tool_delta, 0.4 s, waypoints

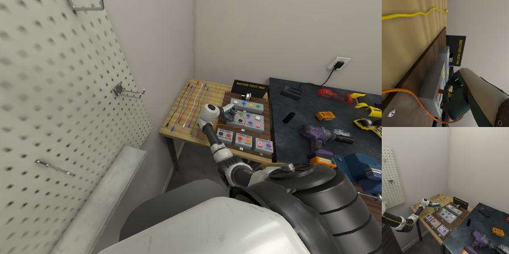R 273 604 514, 78 58 -22, 34 -11 93, 0, tips 16 37 106, 18 58 110, 6 45 63, -10 43 56, -22 42 51. Base. Head -22 53. Camera 666, 0 81 59, 100 0 0

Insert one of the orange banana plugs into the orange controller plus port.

R501498500500500500512t500492500i499510499m500499506r500498506l500498504 B500500500
